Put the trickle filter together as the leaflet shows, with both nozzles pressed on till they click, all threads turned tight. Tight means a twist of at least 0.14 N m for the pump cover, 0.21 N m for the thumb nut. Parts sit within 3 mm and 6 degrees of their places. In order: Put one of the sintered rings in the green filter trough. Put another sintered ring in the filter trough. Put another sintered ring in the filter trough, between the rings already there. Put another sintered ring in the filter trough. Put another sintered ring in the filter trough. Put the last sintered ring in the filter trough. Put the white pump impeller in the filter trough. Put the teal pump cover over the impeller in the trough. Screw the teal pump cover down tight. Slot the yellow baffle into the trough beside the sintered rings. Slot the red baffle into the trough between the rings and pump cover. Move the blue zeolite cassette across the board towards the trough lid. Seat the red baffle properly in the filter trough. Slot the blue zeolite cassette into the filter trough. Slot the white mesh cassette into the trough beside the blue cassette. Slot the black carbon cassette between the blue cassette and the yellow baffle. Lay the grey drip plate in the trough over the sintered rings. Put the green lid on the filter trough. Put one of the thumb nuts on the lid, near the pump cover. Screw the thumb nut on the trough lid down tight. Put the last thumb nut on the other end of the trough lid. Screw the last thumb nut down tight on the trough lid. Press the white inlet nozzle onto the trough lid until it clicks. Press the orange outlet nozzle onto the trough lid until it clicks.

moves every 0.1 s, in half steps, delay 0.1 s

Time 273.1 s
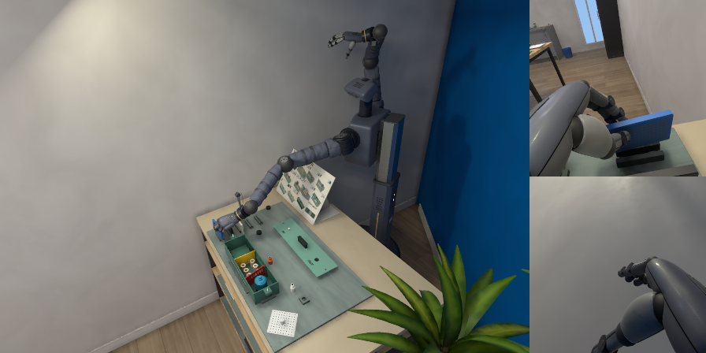C532 R592599706442573537420440494096t515488623i521606624m504606625r487607622l472604602e650628752 L412781575448582526576529559005t515464624i523445625m507445625r491460559l479460554e507722628

hold
L503476499503492503500r500499499l500499499
L506450496507480505500e489454536
L519428486509458508500e486432563
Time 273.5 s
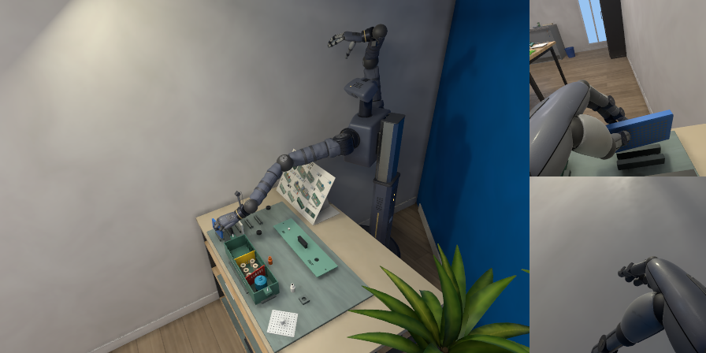C532 R591599706442573537420440494096t515488623i521606624m504606625r487607622l472604602e650628752 L412778575446580525573530562005t515464624i523445625m507445625r490460557l479459552e507721629

L537422475509440508500r500499499l500499499e490422578
L550432465508430508500e499426574
L555452458505428504500e502440555
L555470454504432502500r500498499e504458537
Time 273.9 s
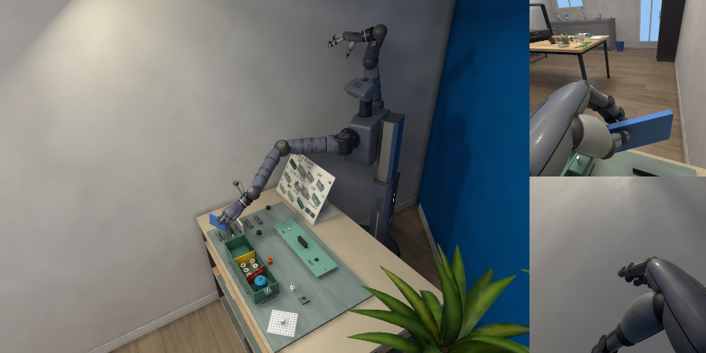C532 R592599706442573537420440494096t515488623i521606624m504606625r487607622l472604602e650628752 L420764568435576503537528588005t515464624i523445625m507445625r490459556l478458551e505706644

L553480453504436502500
L550488454502438501500
L550490456502438501500
L550492454504440500500
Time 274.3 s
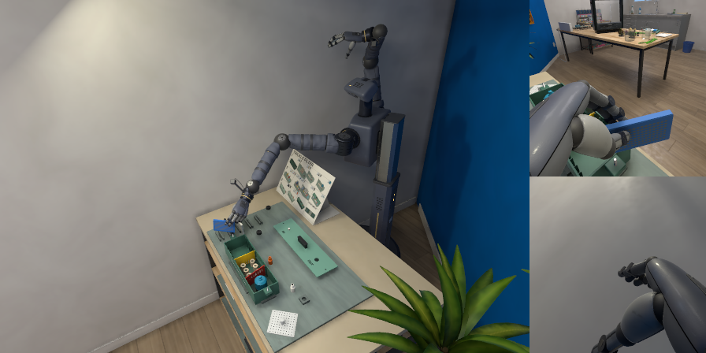C532 R592599706442573537420440494096t515488623i521606624m504606625r487607622l472604602e650627752 L432759556441575472488526596005t515464624i523445625m507445625r490457556l478458551e506698649

L551498452505442498500
L551510452505446498500
L546522455508450497500
L531532468508466497500
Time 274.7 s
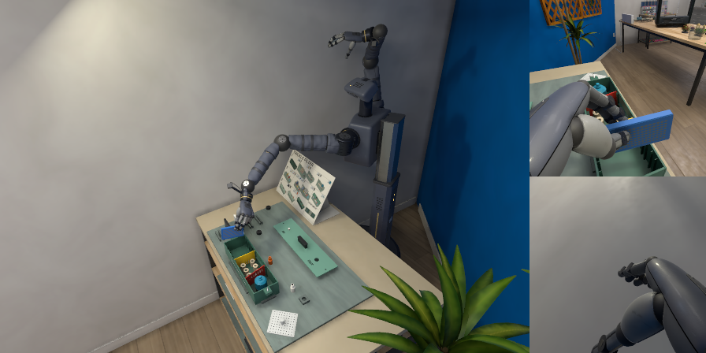C532 R592599706442573537420440494096t515488623i521606624m504606625r487607622l472604602e650628752 L442760547454577456455523586005t515464624i523445625m507445625r490457556l478458551e505698643

L516534483507484499500
L507522494504496500500
L503508499
hold
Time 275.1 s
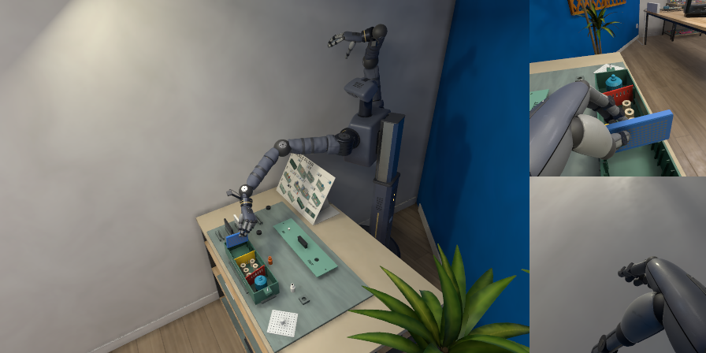C532 R591599706442573537420440494096t515488623i521606624m504606625r487607622l472604602e650627752 L446766543461580455445519582005t515464624i523445625m507445625r490457556l478458551e505701636

hold
hold
Le500508509
Le498520514
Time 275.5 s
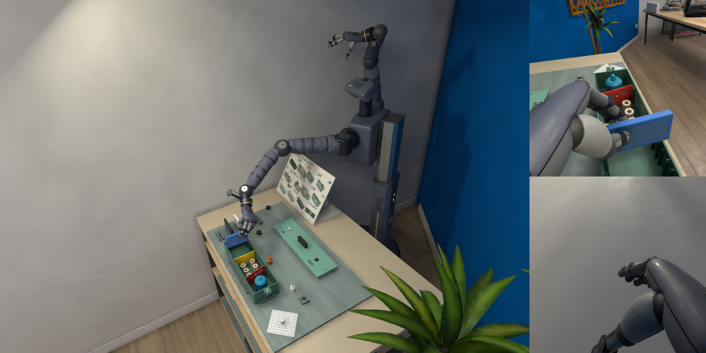C532 R592599706442573537420440494096t515488623i521606624m504606625r487607622l472604602e650627752 L446766543460580455446519582005t515464624i523445625m507445625r490457556l478458551e505701636

Le497526516
Lt502472488i498513495m499512494e498528519
Le502530516
Le499532513
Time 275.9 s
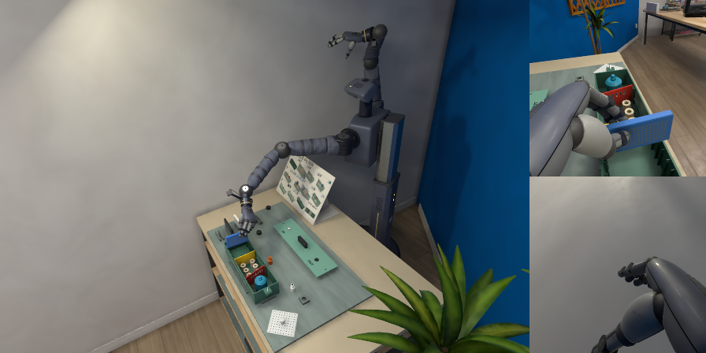C532 R592599706442573537420440494096t515488623i521606624m504606625r487607622l472604602e650628752 L446766543460580455446519582005t515464624i523445625m507445625r490457556l478458551e505706639

Le500532511
Le500532509
hold
hold
